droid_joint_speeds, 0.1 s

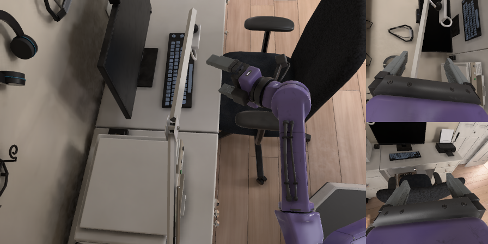R joints 151 93 50 129 67 55 -14, 525 -288 1211, 82 35 -46, 51 -80 30, 94. L joints 124 76 81 115 33 75 -55, 602 366 1298, 92 15 -36, -35 -7 -93, 94. Torso joints 791. Camera 243 690 2007, 40 -21 -89, -63 -77 -10

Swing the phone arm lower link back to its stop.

[0.00, 0.00, 0.00, 0.00, 0.00, 0.00, 0.00, 0.00, -0.19, -0.37, -0.25, -0.34, -0.99, -0.02, 0.45, 0.05, 0.000]
